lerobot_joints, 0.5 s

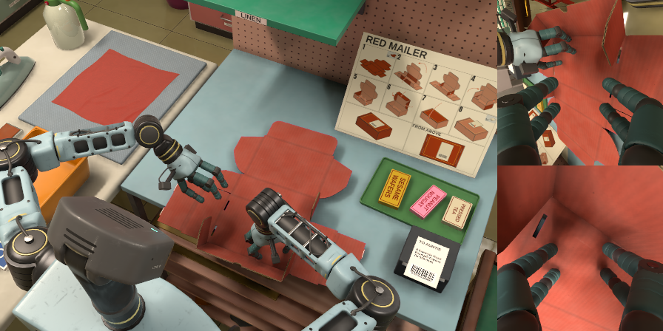R joints 68 27 -84 100 63 -87 -57, 452 -54 839, 12 0 -99, -63 77 -7, 52, tips 18 -34 131, 19 34 131, -19 34 131, -19 -34 131. L joints 79 62 -86 107 115 -56 -50, 467 121 953, 5 -67 -74, -6 74 -67, 51, tips 18 34 131, 19 -34 131, -19 -34 131, -19 34 131. Torso joints 678. Base. Camera -118 -341 2011, 52 31 -79, 48 -88 -3
{"right_j1.pos": 67.7, "right_j2.pos": 27.3, "right_j3.pos": -84.1, "right_j4.pos": 100.5, "right_j5.pos": 63.4, "right_j6.pos": -86.9, "right_j7.pos": -57.2, "right_grip.pos": 46, "right_thumb_x.pos": 18.3, "right_thumb_y.pos": -34.0, "right_thumb_z.pos": 131.0, "right_index_x.pos": 18.6, "right_index_y.pos": 34.0, "right_index_z.pos": 130.6, "right_middle_x.pos": -18.6, "right_middle_y.pos": 34.3, "right_middle_z.pos": 130.9, "right_ring_x.pos": -18.6, "right_ring_y.pos": -34.4, "right_ring_z.pos": 131.0, "left_j1.pos": 79.1, "left_j2.pos": 61.6, "left_j3.pos": -85.9, "left_j4.pos": 107.2, "left_j5.pos": 114.7, "left_j6.pos": -55.9, "left_j7.pos": -50.3, "left_grip.pos": 46, "left_thumb_x.pos": 18.4, "left_thumb_y.pos": 33.7, "left_thumb_z.pos": 130.8, "left_index_x.pos": 18.6, "left_index_y.pos": -33.7, "left_index_z.pos": 130.9, "left_middle_x.pos": -18.6, "left_middle_y.pos": -33.8, "left_middle_z.pos": 130.9, "left_ring_x.pos": -18.6, "left_ring_y.pos": 33.8, "left_ring_z.pos": 131.0, "t1.pos": 678.2, "forward.pos": 0.0, "left.pos": 0.0, "turn_left.pos": 0.0}

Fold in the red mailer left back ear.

{"right_j1.pos": 66.2, "right_j2.pos": 30.9, "right_j3.pos": -87.3, "right_j4.pos": 109.8, "right_j5.pos": 50.8, "right_j6.pos": -83.2, "right_j7.pos": -49.5, "right_grip.pos": 47, "right_thumb_x.pos": 17.6, "right_thumb_y.pos": -33.9, "right_thumb_z.pos": 131.3, "right_index_x.pos": 18.6, "right_index_y.pos": 35.0, "right_index_z.pos": 131.2, "right_middle_x.pos": -18.6, "right_middle_y.pos": 34.6, "right_middle_z.pos": 131.6, "right_ring_x.pos": -18.6, "right_ring_y.pos": -34.0, "right_ring_z.pos": 131.0, "left_j1.pos": 74.2, "left_j2.pos": 57.5, "left_j3.pos": -83.9, "left_j4.pos": 82.8, "left_j5.pos": 120.4, "left_j6.pos": -54.3, "left_j7.pos": -60.9, "left_grip.pos": 46, "left_thumb_x.pos": 18.4, "left_thumb_y.pos": 33.8, "left_thumb_z.pos": 130.5, "left_index_x.pos": 18.6, "left_index_y.pos": -33.7, "left_index_z.pos": 131.0, "left_middle_x.pos": -18.6, "left_middle_y.pos": -34.1, "left_middle_z.pos": 130.9, "left_ring_x.pos": -18.6, "left_ring_y.pos": 34.6, "left_ring_z.pos": 131.1, "t1.pos": 677.5, "forward.pos": 0.0, "left.pos": 0.0, "turn_left.pos": 0.0}
